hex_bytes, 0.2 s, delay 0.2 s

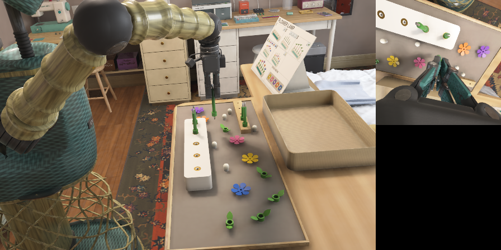R 43 492 1100, 1 100 0, 0 0 100, 3. Base. Camera 673, -4 49 87, 100 9 0

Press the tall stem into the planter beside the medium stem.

8F562C7D0800800800FFF800800800
